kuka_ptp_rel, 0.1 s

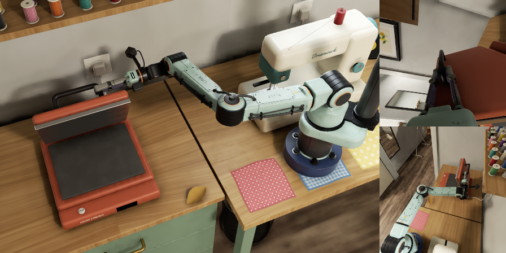R joints 43 86 -87 84 -46 -82 -77, 208 -577 260, 73 -68 -2, -34 -34 -88, 13. Camera 913 -33 1143, -59 -24 -77, -38 92 0

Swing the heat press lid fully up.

PTP_REL {A1 2.77, A2 -0.75, A3 1.01, A4 -3.23, A5 -0.89, A6 1.19, A7 2.53}
GRIP(0.0)
